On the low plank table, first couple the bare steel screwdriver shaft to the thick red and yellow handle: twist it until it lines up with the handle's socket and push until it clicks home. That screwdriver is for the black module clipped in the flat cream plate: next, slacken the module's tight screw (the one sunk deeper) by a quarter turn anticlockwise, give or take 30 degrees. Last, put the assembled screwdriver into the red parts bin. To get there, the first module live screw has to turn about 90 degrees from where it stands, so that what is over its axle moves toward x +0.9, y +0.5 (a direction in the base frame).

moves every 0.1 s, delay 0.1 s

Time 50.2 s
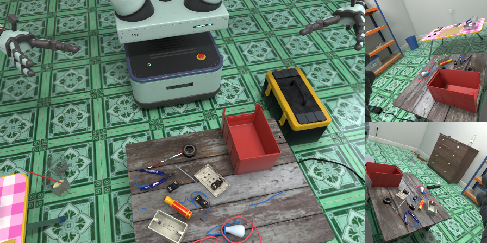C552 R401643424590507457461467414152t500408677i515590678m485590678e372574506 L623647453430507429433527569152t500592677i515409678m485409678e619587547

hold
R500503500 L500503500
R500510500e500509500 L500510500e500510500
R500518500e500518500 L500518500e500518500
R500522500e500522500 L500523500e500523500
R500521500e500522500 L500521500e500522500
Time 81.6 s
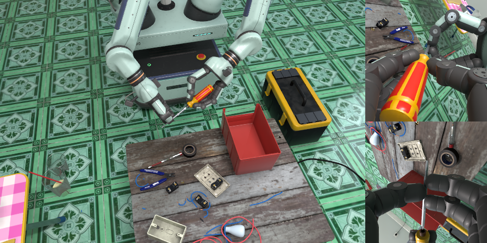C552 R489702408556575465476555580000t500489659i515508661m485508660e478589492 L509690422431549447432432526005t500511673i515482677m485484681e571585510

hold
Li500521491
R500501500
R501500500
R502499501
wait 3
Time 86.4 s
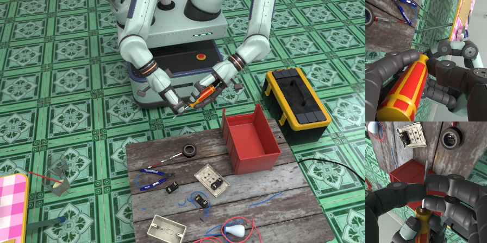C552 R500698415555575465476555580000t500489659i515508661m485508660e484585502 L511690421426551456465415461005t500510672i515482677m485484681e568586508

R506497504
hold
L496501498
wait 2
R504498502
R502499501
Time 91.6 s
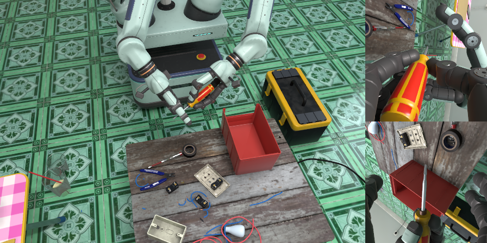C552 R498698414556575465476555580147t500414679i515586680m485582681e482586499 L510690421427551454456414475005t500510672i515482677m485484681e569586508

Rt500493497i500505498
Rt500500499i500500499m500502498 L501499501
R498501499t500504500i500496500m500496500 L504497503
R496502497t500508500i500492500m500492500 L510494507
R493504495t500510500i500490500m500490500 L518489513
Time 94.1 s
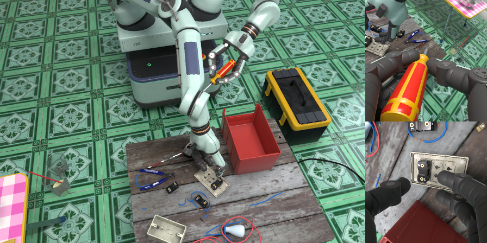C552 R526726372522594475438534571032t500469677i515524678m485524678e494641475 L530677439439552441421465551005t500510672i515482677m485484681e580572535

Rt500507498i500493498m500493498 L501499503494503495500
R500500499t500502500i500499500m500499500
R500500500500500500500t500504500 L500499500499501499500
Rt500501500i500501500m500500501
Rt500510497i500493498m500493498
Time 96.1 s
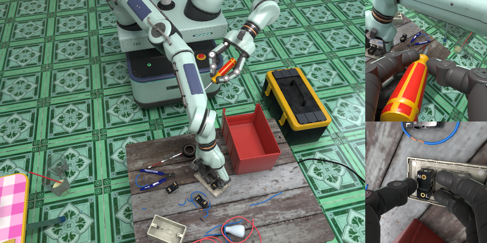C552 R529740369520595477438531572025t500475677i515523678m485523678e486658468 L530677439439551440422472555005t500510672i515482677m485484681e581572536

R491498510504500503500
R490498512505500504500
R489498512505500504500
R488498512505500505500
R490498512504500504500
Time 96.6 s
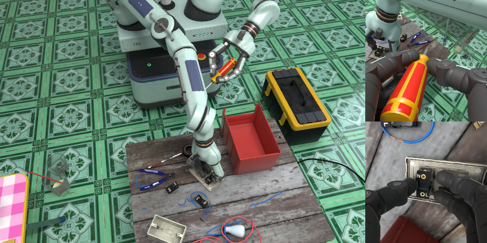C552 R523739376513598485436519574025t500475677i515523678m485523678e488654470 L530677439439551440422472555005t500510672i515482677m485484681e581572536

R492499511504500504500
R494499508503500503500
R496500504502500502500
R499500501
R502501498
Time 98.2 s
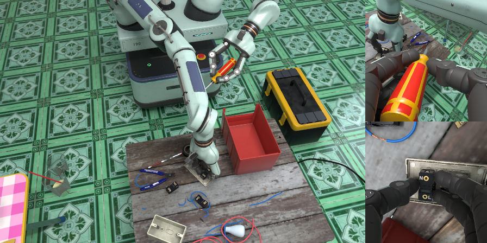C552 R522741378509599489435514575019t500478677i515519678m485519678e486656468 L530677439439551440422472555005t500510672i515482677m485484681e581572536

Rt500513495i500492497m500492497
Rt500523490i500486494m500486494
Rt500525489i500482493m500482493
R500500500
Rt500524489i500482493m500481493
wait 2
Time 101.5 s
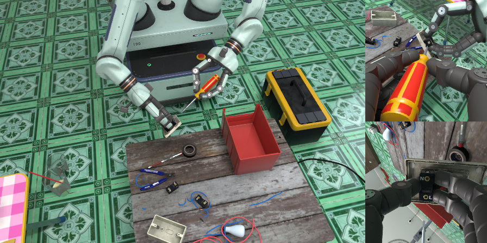C552 R488703408567562460486564576015t500482676i515519678m485519678e471591485 L515686428439551440422472555005t500510672i515482677m485484681e574579519

R506496504
L499500500
hold
hold
hold
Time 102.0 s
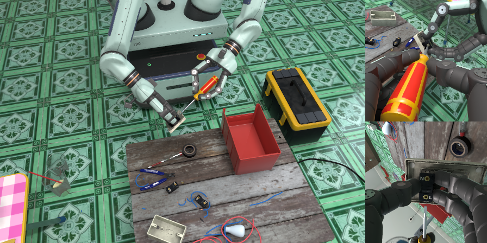C552 R491701409568562460487563576015t500482676i515519678m485519678e471590486 L514687428439551440422472555005t500510672i515482677m485484681e574579519

R500500501 L500500499
R501499501 L500500499500500499500
R501499501499500500500 L499500498499501498500
R501499501 L499500497499502498500
R501499501 L499500497500502498500
R501499501
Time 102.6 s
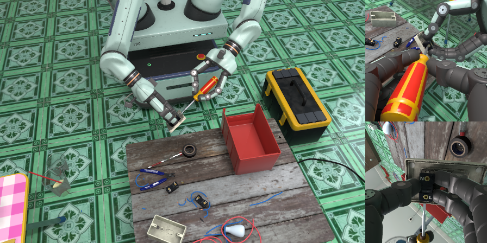C552 R491701410568562460487564576015t500482676i515519678m485519678e472589487 L514687427439552440422474557005t500510672i515482677m485484681e573579518

L499499500500501499500
hold
L500500500
hold
hold
R501499500t500521491m500479491
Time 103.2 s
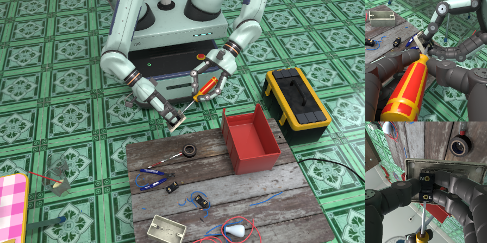C552 R491701410568562460487564576015t500482676i515519678m485519678e472589487 L514687426439553441422475558005t500510672i515482677m485484681e573579518

hold
R502499500
R502499500
R502498501
R501498502
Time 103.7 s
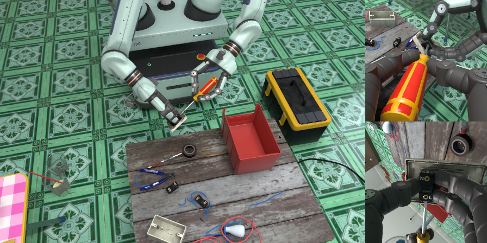C552 R492701410568562460487564576015t500481676i515519678m485519678e472589488 L514687426439553441422475558005t500510672i515482677m485484681e573579518

R502498502
R502499501
R502499501
R501499501
hold
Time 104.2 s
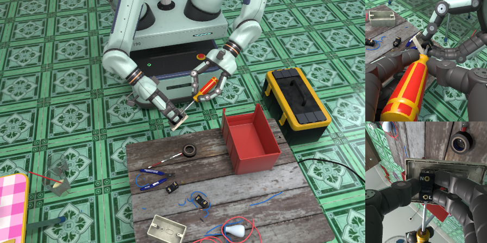C552 R493700411568562460487564576015t500481676i515519678m485519678e473588489 L514687426439553441422475558005t500510672i515482677m485484681e573579518

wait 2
R501499501
R502498501
R503498502
R503498502
R503498502
R504497503
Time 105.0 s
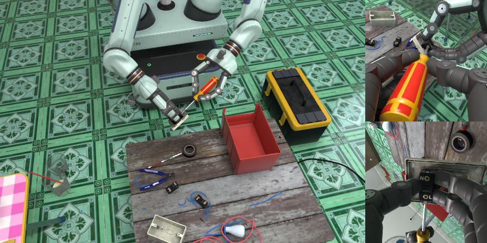C552 R493700411567562460487564576015t500481676i515519678m485519678e473588489 L514687427439553441422475558005t500510672i515482676m485484681e573579518

R505497503
R505497503
R505497503
R505497504
hold
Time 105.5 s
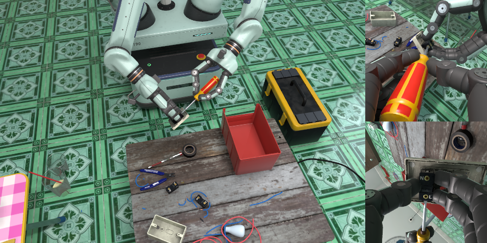C552 R494699412567562459487564576015t500481676i515519678m485519678e473587490 L515687427439553441422475558005t500510672i515482676m485484680e573579519

R505497503
hold
hold
L496502497502498502500
L495501497506496504500
L495501497509495506500
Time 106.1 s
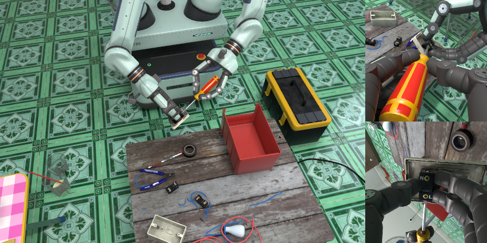C552 R494699412567562459487564576015t500481676i515519678m485519678e473587490 L515687427439553441422472556005t500510672i515482676m485484680e573578519

L496501497511493508500
L496501497512492509500
L496501497512492509500
L496501496512492509500
L495501496513492509500
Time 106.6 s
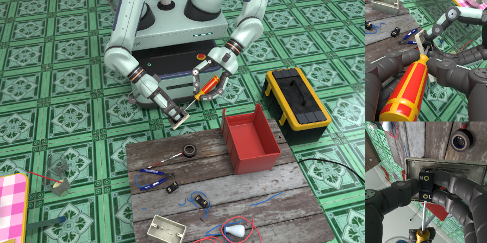C552 R494699412567562460487564576015t500481676i515518678m485519678e473587490 L515686426439556444421451537005t500510672i515482676m485484680e573578519

L495501497513493509500
L496501497512493509500
L496501497512492510500
L495501497513492510500
L496501496513492509500
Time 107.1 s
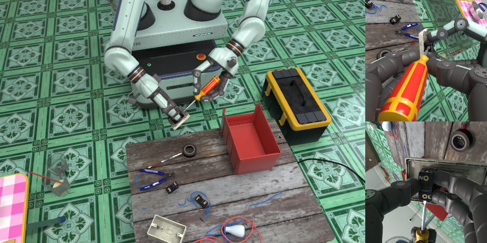C552 R494699412567563460486564576015t500480676i515518677m485518677e473587490 L515686426437558448427433513004t500510672i515482676m485484680e572578519

L496501496513492509500
L496501497512492510500
L496502497512492510500
L496501497512493510500
L496501497512493509500
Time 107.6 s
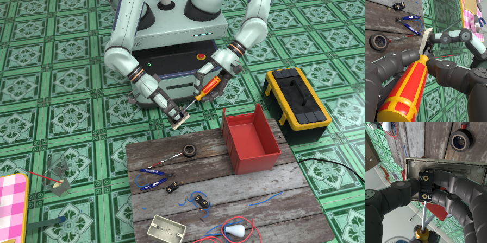C552 R494699412567563460486564576015t500480676i515518677m485518678e473587490 L516685425435559452439422486004t500510672i515482676m485484680e570578517

L496502497513492509500
L496502497513492509500
L496502497512492510500
L496502497512493510500
L497502496512493509500
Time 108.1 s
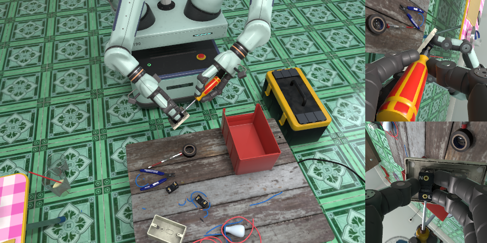C552 R494699412567562459487564576015t500480676i515518677m485518678e473587490 L516685425432559455456419460004t500510672i515482676m485484680e568579515

L496502497512492509500
L496502497512492509500
L497502497512492509500
L496502497511493509500
L496502497509494508500
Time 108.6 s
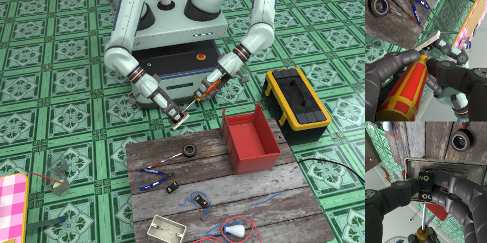C552 R494699412567562459487564576015t500480676i515518677m485518678e473587490 L516685424429557459476426438004t500510672i515482676m485484680e567581513

L496502498506496505500
L497501499
L499499500501499501500
L503497503
L506495506
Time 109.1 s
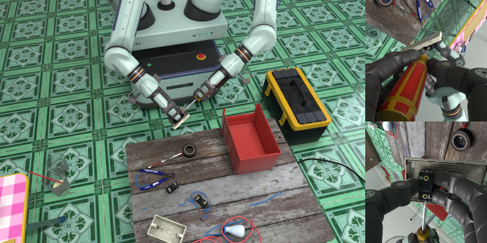C552 R494699412567562460487564576015t500480676i515518677m485518678e473587491 L517685424428557459484430431004t500510672i515482676m485484680e567580513

L509494507
L509494506
L507495505
L504497503
hold
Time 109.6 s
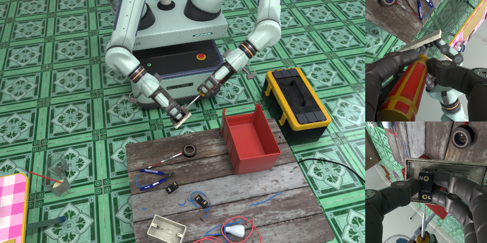C552 R495698412568562460487564576015t500480676i515518677m485518678e473587491 L521682427428556459484429431004t500510672i515482676m485484680e569578517

hold
hold
R498501499 L503497502
R496503496 L507495505
R494506493501499501500 L513492508500501499500
R494509489501499502500e503511491 L517491509499502498500
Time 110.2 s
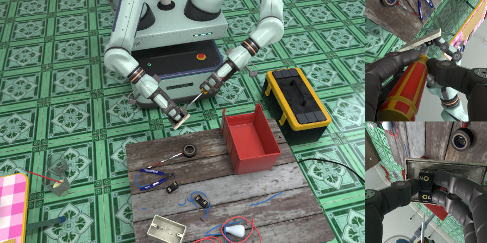C552 R494700411567563461486563576015t500480676i515518677m485518678e473588489 L524681429428557460483430431004t500510672i515482676m485484680e570577519

R501511484501498506500 L519492505498503494500
R509514481503497511500 L518496499498504490500
R517515478504496514500 L516499493498506487500
R522517476504495516500 L515502489497508485500
R524518476504495517500 L515503487497508484500
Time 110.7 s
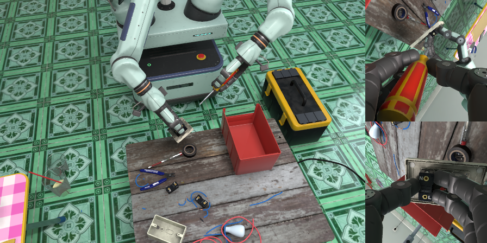C552 R499708400556577469468554578015t500480676i515518677m485518678e483599487 L534679428436568463464432437004t500510672i515482676m485484680e568575521

R524517476504495517500e531536499 L514502487497508483500
R523517476504495516500 L514503488496507484500
R523517477504495516500 L513503488496507485500
R521515479503496514500 L512503489497506486500
R519513481503496513500 L511502490498506487500
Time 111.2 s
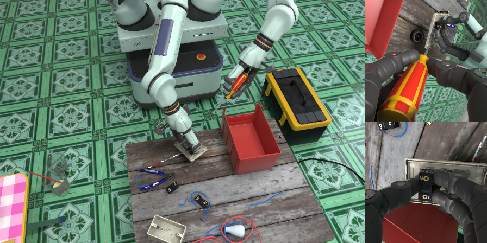C552 R511718388532593481447534578015t500480676i515518677m485518678e495620483 L542681422453581466438442448004t500510672i515482676m485484680e562575518

R517512482503497512500 L511502492498505488500
R515512485502497510500 L509502493498505489500
R513510488501497507500 L508502493498504490500
R512509489501497507500 L507502493498504491500
R511512489501498507500 L508502492497505490500
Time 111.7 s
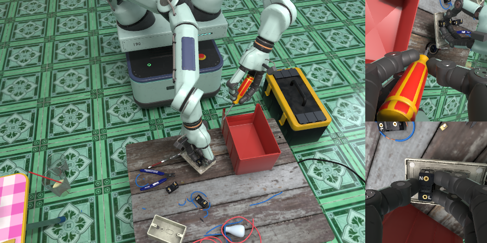C552 R518724381515598487437520576015t500480676i515518677m485518678e494638475 L547683417466588466423454456004t500510672i515482676m485484680e556576516

R510517491501498505500 L511502490497506487500
R508521494501499503500 L514503489497507484500
R506523497 L514504488496508483500
R504522499 L514504488496508483500
R502519500 L514504488497507483500
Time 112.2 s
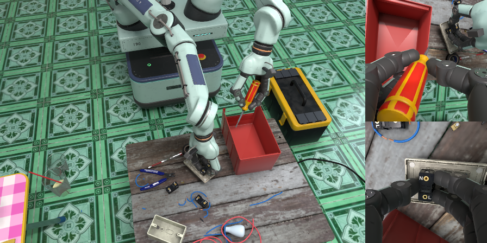C552 R521736378509599489435514575015t500480676i515518677m485518678e487653469 L555685411487592464408475470004t500510672i515482676m485484680e549577512

R501515500500499500500 L514503488497507483500
R500510500 L513503489496507485500
R500507500 L511503491497506487500
R501504500 L508503494498504490500
R500502500 L504501496499502494500
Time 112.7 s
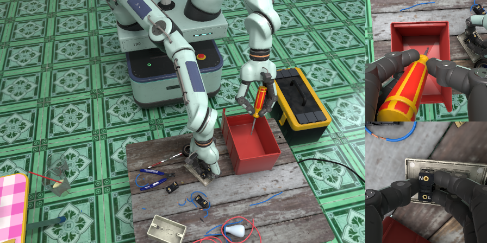C552 R522741378509599490435514574015t500480676i515518677m485518677e486657468 L561687406506591459402498482004t500510672i515482676m485484680e540579509

L502500499499501498500
R500501500
hold
hold
Rt500520491i500484493m500482492 L500507498t500482491i500521491m500515495
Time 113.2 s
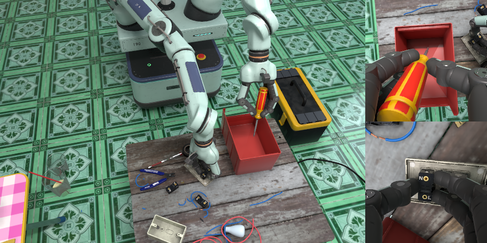C552 R522741378509599490435514574015t500480676i515518677m485518677e486657468 L562687405507591458401500483004t500510672i515482676m485484680e540579509

R500500500t500514495i500489496m500488495 L501516495t500487494i500518493m500513495
Rt500505499i500496499m500496499 L502525492t500490496i500515495m500511496
Rt500499500i500500501m500500501 L502529491t500492497i500513495m500510496
R501499499i500501500m500501500 L502532491t500493497i500511496m500509496
R502499498499500499500 L502532491t500494498i500510497m500508497
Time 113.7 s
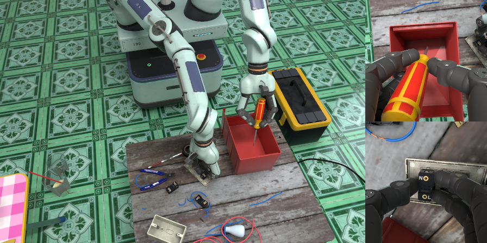C552 R522741378510599489435514574019t500478677i515520678m485520678e486657468 L563700401507591459401500483006t500511673i515482677m485484680e541587502

R504499495498500498500t500500499i500501499m500501499 L503532490t500495498i500509497
R507498493496500497500t500498500i500502500m500502500 L502531490
R507499491496500497500t500498500i500502500m500502500 L502531491t500495498i500508497m500507497
R509498490496500496500 L502528492t500496499i500508498
R508499489495501496500 L502523495i500507498
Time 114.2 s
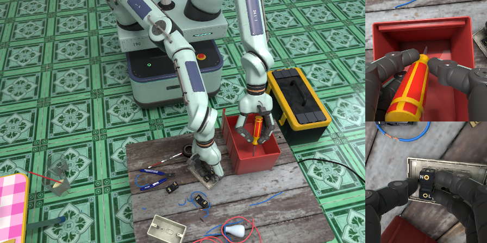C552 R525740374514598484436522573023t500476677i515522678m485522678e485657468 L564717396507591459401500483007t500512674i515482677m485484680e543598492

R510498490495500496500 L500518498
R509498490495500496500 L500513500
R507500490496500496500m500499500 L500512503
R507498493497500497500 L499510508
R503497496498500498500 L498510511
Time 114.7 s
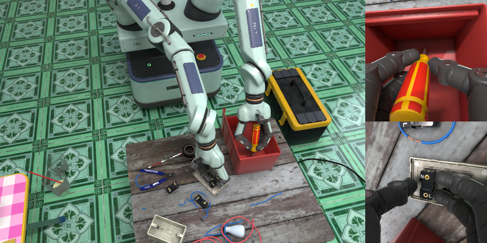C552 R530740369521595476438531572024t500476677i515522678m485522678e485657467 L564725397507591458401500483007t500513674i515482677m485485680e544602490

R500492500 L498510512500501500500
R497486503i500499500 L498512513i500505499
R493481505i500500499e516477513 L498513512
R488476506t500499500i500502500m500502500e515472514 L497514511
R484473508t500495499i500506500m500506500 L497515511501500500500t500497499i500504499m500510495
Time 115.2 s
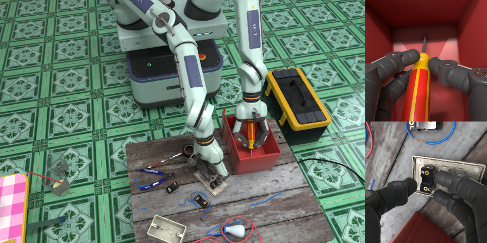C552 R527731370522594475438533571024t500476677i515522677m485522678e491647472 L563730403507590457401500484008t500514674i515482676m485484680e546601490

R481472510t500492500i500508501m500509501 L498515510
R480468509t500494500m500507500 L498514508
R480471509m500504500 L499516508i500502501m500509496
R483476507 L499515506
R488482505 L499511504i500499503
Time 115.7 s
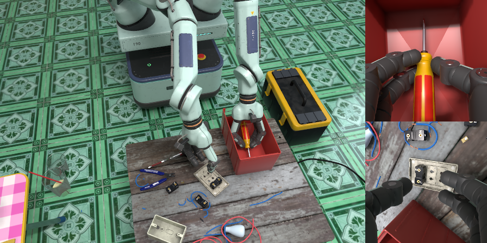C552 R517716375522594475438533571039t500469677i515530678m485530678e494629478 L562738407507590457401500484011t500517676i515485674m485483681e547604489

R493490502 L499507502
hold
hold
R500501500
Lt500488495i500499502m500514493
Lt500481491i500505500m500520491
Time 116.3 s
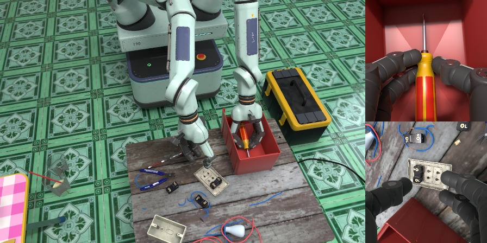C552 R515714376522594475438533571039t500468677i515530678m485530678e494627479 L562739408507590457401500484012t500518676i515485675m485483681e547604489

R500500500 Lt500482492i500506499m500518492
Lt500494498i500502500m500506498
Lt500501500i500500501m500499500
Lt500501500i500499500
Lt500501500i500498501m500499500
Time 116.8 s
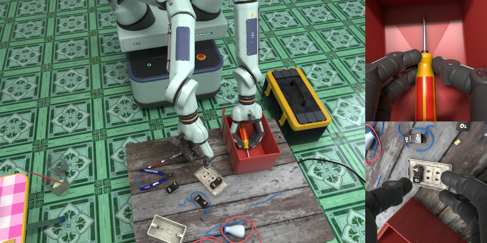C552 R515714376522594475438533571039t500468677i515530678m485530678e494627479 L562739408507590457401500484013t500519676i515485675m485482681e547604489

Lm500498500
Lt500502500i500496501m500496501
Lt500502499i500496500m500495500
Li500497500m500495501
Li500499500m500494501
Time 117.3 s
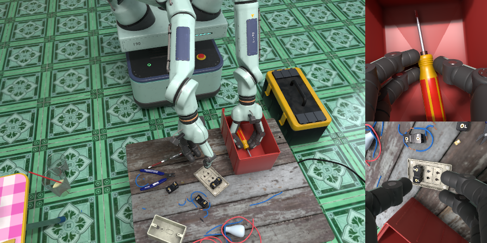C552 R515714376522594475438533571039t500468677i515530678m485530678e494627479 L562739408507591458401500484018t500522676i515481675m485482679e547605489

Li500502500m500494502
L500500500i500503500m500493502
L500499501i500503500m500493502
L500493502i500503500m500493502
L500487502
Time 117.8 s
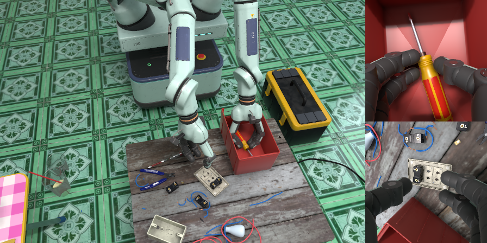C552 R515714376522595476438533571039t500468677i515530678m485530678e494627479 L562739408507591458401500484020t500522676i515483675m485477681e547604489

L499477504m500501500
L499471506t500499501i500498502m500503498
L499463507i500496502m500503497
L499460509i500496502m500502498
L498457509i500497501m500501499
